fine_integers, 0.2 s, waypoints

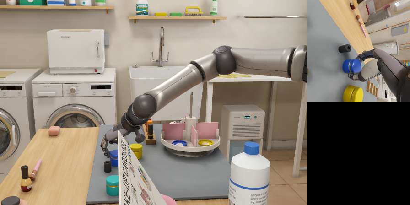R 556 -475 46, -15 -26 -95, 86 -50 0, 40, tips 13 13 105, 20 66 105, 6 66 105, -8 34 55. Base. Camera 835 512 486, -37 -89 -26, -93 38 1
55587,-47476,4609,25678,14733,-4025,4039,1265,1300,10463,1995,6577,10542,560,6619,10539,-824,3376,5539,0,0,0

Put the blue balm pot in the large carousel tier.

55580,-47492,4630,25669,14682,-4049,2448,1357,2172,10367,1908,6238,10545,560,6275,10449,-824,3376,5336,27,65,-2
